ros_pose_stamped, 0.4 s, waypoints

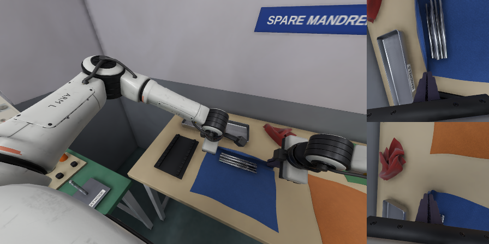R 542 -172 888, 47 1 -88, -88 -4 -47, 3. L 537 69 889, 47 2 -88, -88 -2 -47, 2. Base. Head 25 40. Camera 147 36 1331, 70 32 -64, 42 -91 0
right_pose: {position: {x: 0.5420, y: -0.1724, z: 0.8883}, orientation: {x: -0.699, y: 0.673, z: -0.172, w: 0.172}}
right_gripper: {position: 0.0029}
left_pose: {position: {x: 0.5370, y: 0.0692, z: 0.8886}, orientation: {x: -0.695, y: 0.676, z: -0.168, w: 0.176}}
left_gripper: {position: 0.0022}
base: {forward: 0.0000, left: 0.0000, turn_left: 0.000}
head: {pan: 0.436, tilt: 0.697}

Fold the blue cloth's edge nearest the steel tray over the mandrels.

right_pose: {position: {x: 0.5204, y: -0.1730, z: 0.8866}, orientation: {x: -0.665, y: 0.642, z: -0.269, w: 0.272}}
right_gripper: {position: 0.0043}
left_pose: {position: {x: 0.5153, y: 0.0694, z: 0.8868}, orientation: {x: -0.666, y: 0.643, z: -0.260, w: 0.273}}
left_gripper: {position: 0.0042}
base: {forward: -0.0001, left: 0.0000, turn_left: 0.000}
